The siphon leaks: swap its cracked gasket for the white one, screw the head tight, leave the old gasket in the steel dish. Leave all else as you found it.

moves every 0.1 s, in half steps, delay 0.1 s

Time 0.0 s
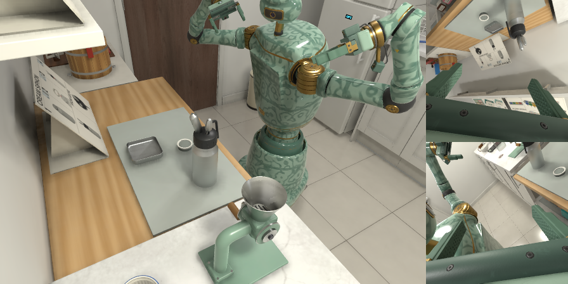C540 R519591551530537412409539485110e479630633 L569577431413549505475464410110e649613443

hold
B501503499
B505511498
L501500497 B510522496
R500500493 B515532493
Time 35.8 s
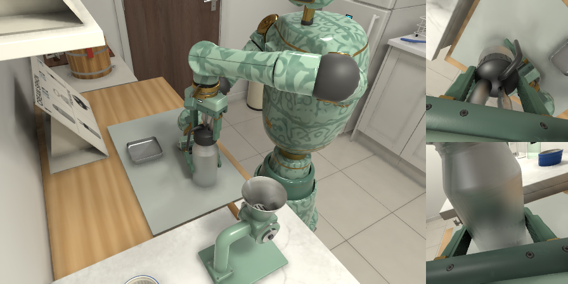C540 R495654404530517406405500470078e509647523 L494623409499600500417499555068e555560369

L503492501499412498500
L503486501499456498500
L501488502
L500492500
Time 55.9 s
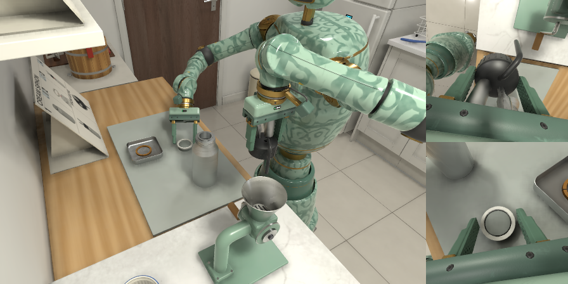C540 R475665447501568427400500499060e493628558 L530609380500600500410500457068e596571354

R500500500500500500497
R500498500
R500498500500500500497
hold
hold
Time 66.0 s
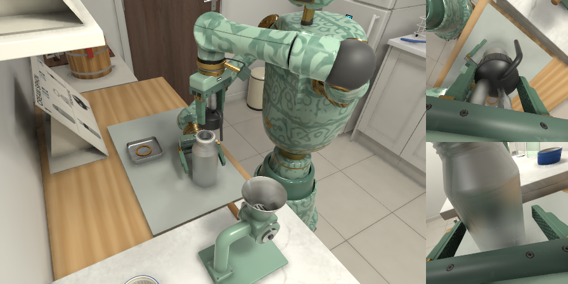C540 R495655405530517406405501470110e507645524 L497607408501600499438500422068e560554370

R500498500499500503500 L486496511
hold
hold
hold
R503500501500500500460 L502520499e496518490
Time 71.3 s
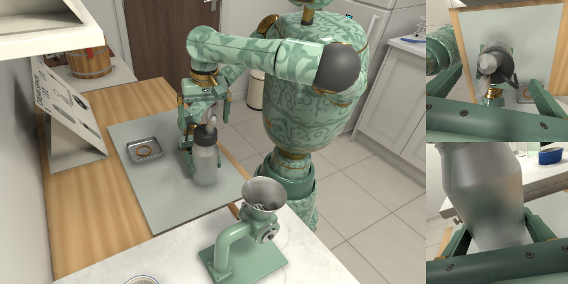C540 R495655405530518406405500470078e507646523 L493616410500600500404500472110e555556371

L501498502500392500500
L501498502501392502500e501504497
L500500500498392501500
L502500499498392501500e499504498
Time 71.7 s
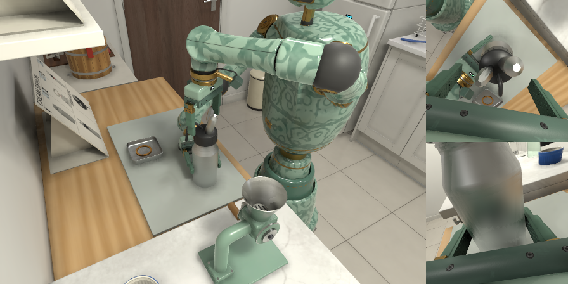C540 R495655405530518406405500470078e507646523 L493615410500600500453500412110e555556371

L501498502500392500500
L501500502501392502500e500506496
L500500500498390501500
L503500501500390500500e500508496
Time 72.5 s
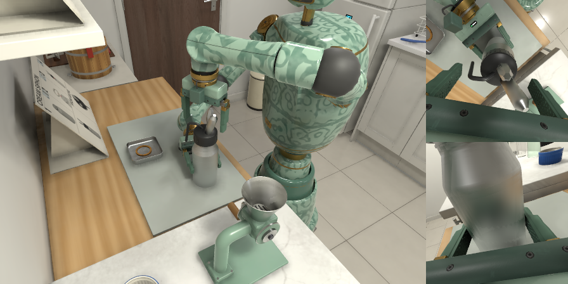C540 R495655404530518406405500470078e507646523 L494615410500600500589500455110e555557370

L501500502500392500500
L501500502500392500500e499504498
L501500502500390500500
L502500499500390500500e500506496
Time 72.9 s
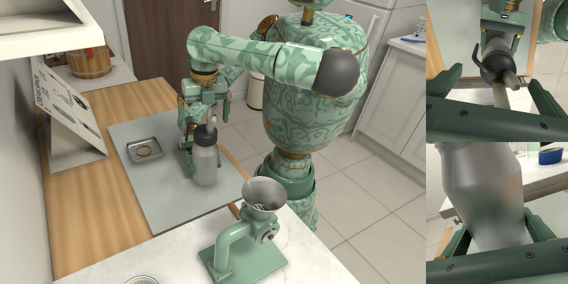C540 R495655404530518406405500470078e507646523 L493615410500600500595500532110e555558370

L501500502498396501500
L501514502498422501500
L501532502500454500500
L502540499500478500500e495526489
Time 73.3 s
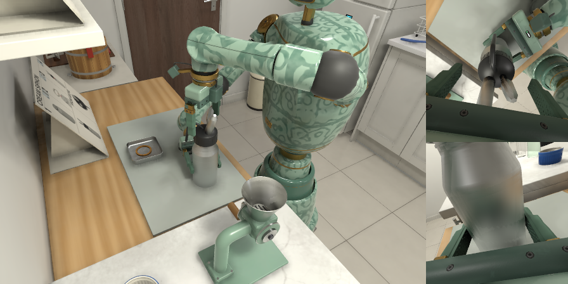C540 R495655404530518406405500470078e508646523 L493617410500600500550500586110e554559370

L503536501
L501522502
hold
hold
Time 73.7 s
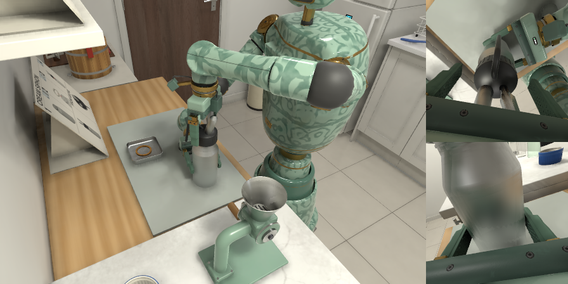C540 R495655404530518406405500470078e507646523 L493624410500600500542500591110e553563368

hold
L505498497
L508496495
L508496497
hold
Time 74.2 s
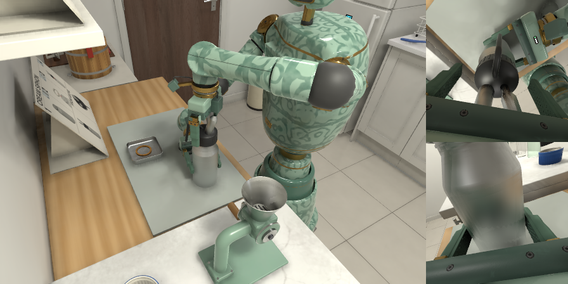C540 R495655404530518406405500470078e507646523 L494624409500600500542500591110e554563368

hold
hold
L500500500500500500460
L500500500500500500460
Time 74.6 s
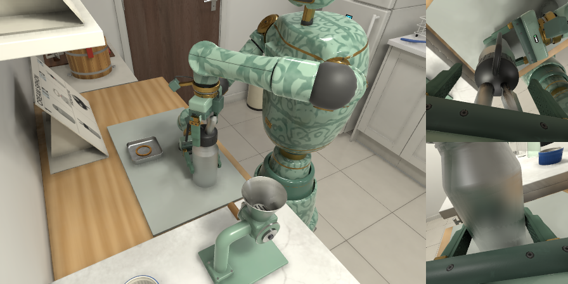C540 R495655404530518406405500470078e507646523 L494624409500600500542500591109e554563368

L501498502500500500460
L503498501500500500460
L503498501501500502490
L503498501501500502490
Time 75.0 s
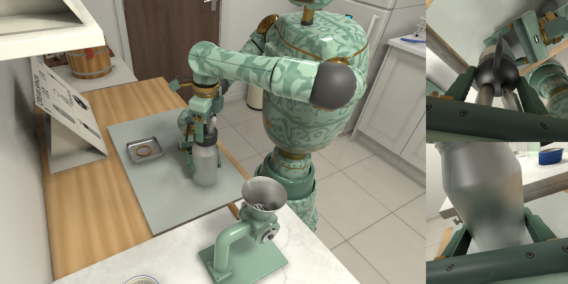C540 R495655404530518406405500470078e507646523 L494624409500600500542500591069e554563368

L501498502500516500490
L501498502499542498500
L501498502500568500500
L503498501502590499500e500500500
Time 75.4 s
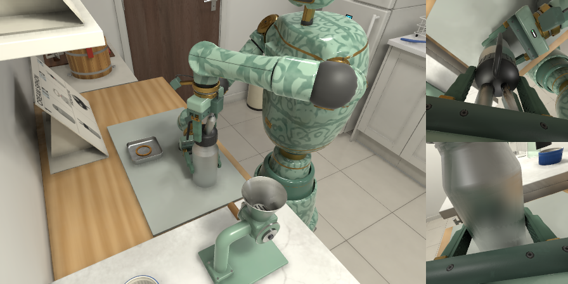C540 R495655404530517406405500470078e508646523 L494624409500600500559500581069e554563368

L503498501502604499500
L503498501501608497500
L503498501499608498500e499496503
L503498501499608498500
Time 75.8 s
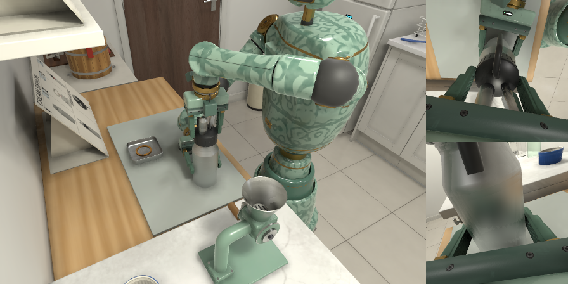C540 R495655404530518406405500470078e508646523 L494624409499600500598501518069e554562368

L503498501501610497500
L503498501501610497500e498496504
L503498501499608498500
L503498501499608498500e498500501
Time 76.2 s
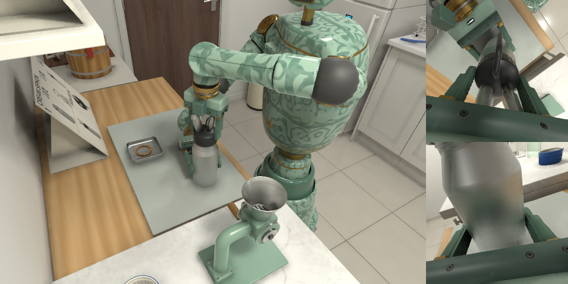C540 R495655404530517406405500470078e508646523 L494624409500600500582501442069e555561368

L503498501499610498500
L503498501499610498500
L503498501499608498500e498496504
L502498499499608498500
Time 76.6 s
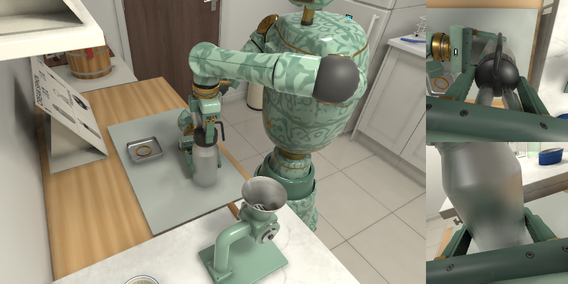C540 R495655404530517406405499470078e508646523 L494624409500600500516500401069e555560369

L502498499499608498500
L503498501500610500500e499496503
L501498502498610501500
L501498502500608500500
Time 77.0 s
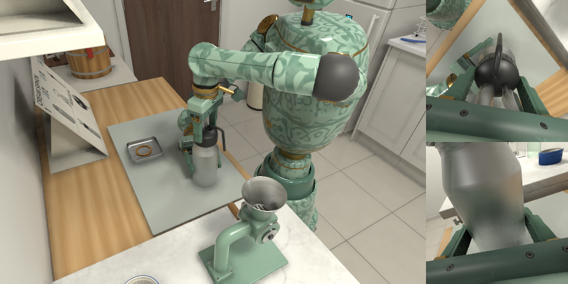C540 R495655404530517406405499470078e508646523 L495624409500600500440500420069e555560369

L500498500500608500500e500500500
L503498501500610500500
L503498501500610500500
L501498502500608500500e500500500
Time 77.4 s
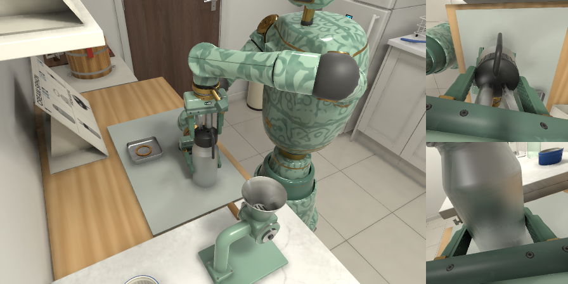C540 R495655404530517406405499470078e508646523 L494624409500600500400500497069e555559370

L501498502500608500500
L500498500500608500500
L503498501500610500500e501496502
L501498502500610500500
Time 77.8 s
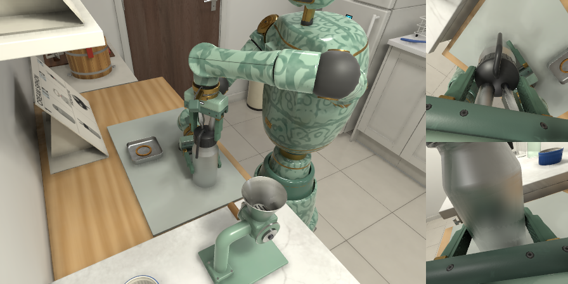C540 R495655404530517406405500470078e507646523 L494625409500600500421500562069e555559370

L501498502500608500500e502500499
L501498502500608500500
L503496501502584499500
L503496501500542500500
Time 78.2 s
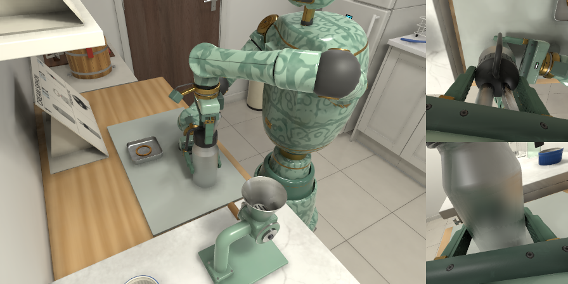C540 R495655404530517406405500470078e507646523 L494625409499600500487500599069e555558370

L501496502500512500500
hold
hold
L503496501500500500540
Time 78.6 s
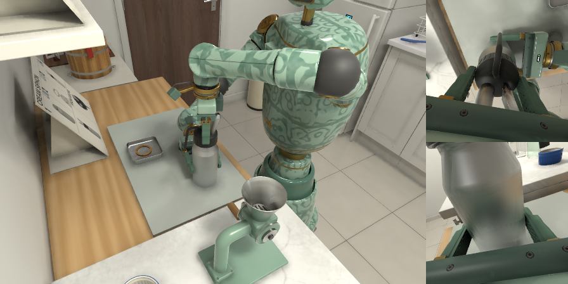C540 R495655404530517406405500470078e507646523 L494625409500600500498500600068e555558370

L503496501500500500540
L503496501500500500534
hold
L501492502
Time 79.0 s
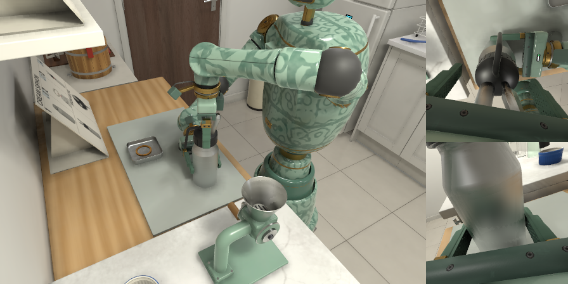C540 R495655404530517406405500470078e507646523 L495624409499600500498500600110e555558370

L501476502e503496501
L501462502500492500500e504492502
L500458500500480500500
L500468500500454500500
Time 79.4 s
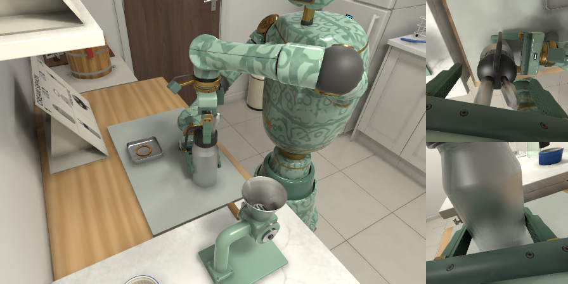C540 R495655404530517406405500470078e508646523 L495619409499600500494500600110e556557370

L501484502500422500500
L503496501500400500500e500500500
L502500499500392500500
L500500500500390500500
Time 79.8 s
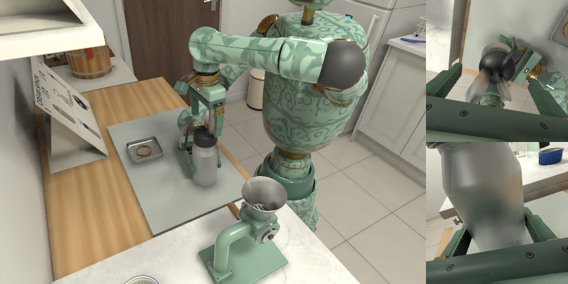C540 R495655404530517406405500470078e508646523 L495616409500600500440500580110e556555371

L501500502498392501500e497504499
L501500502498392501500
L503500501500392500500
L501498502501392502500
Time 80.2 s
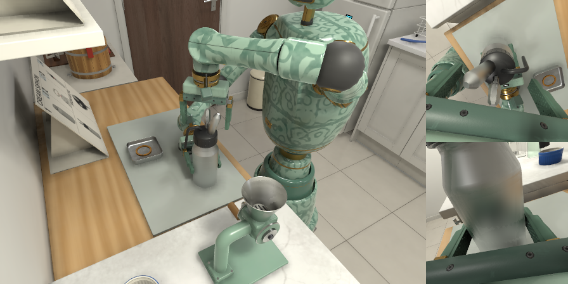C540 R495655404530517406405500470078e507646523 L494616409500600499401500512110e556555371

L501498502498392501500e501504497
L501498502498390501500
L502500499500390500500
L503498501501392502500e501502497
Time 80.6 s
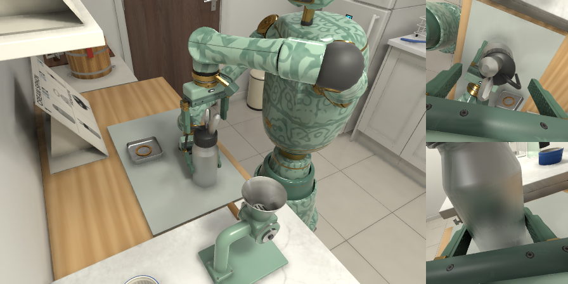C540 R495655404530517406405500470078e507646523 L494616409500600500429500430110e556555371

L501498502500392500500
L500498500500392500500
L500498500498392501500e500502500
L501498502498392501500
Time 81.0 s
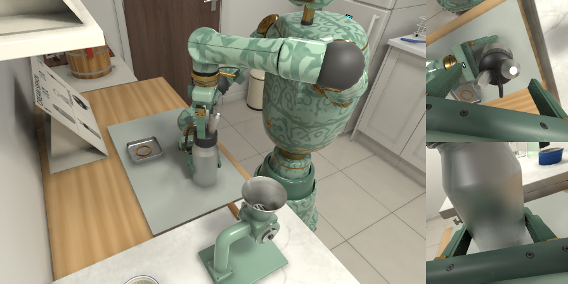C540 R495655404530517406405500470078e508646523 L494616409501600500490500400110e556555371

L501500502498392501500
L501498502498392501500e501502497
L503500501500390500500
L502500499501390502500
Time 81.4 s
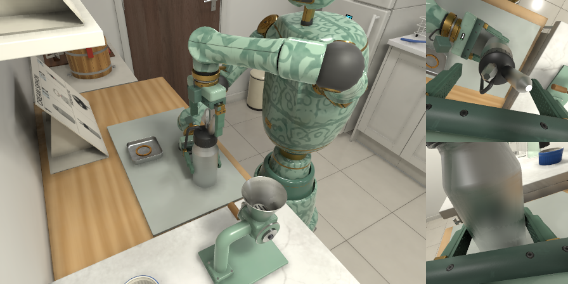C540 R495655404530517406405500470078e507646523 L495616409500600500564500424110e556555371

L500498500500392500500e501504497
L501498502500392500500
L501500502500392500500
L503500501498392501500e502500499
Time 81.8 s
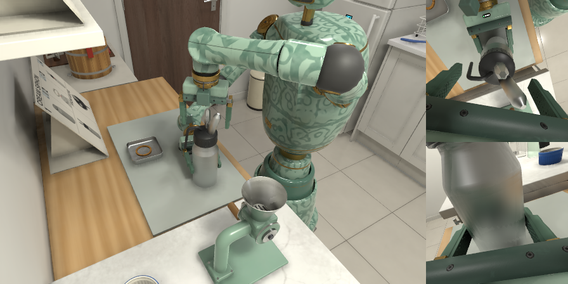C540 R495655404530517406405500470078e507646523 L494616409500600500600500493110e556556371

L501498502498392501500
L501498502500392500500e499504498
L500498500500390500500
L502508499500408500500
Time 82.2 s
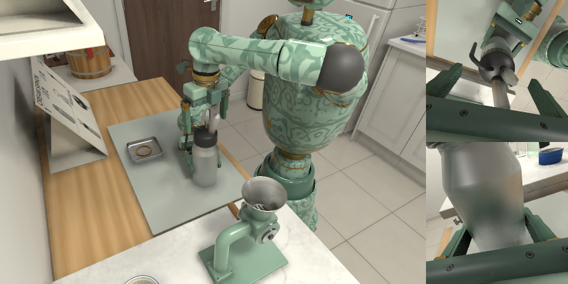C540 R495655404530517406405500470078e507646523 L494616409500600500575500566110e556556371

L501524502500438500500e496514493
L501536502500466500500e494522490
L503540501
L503530501
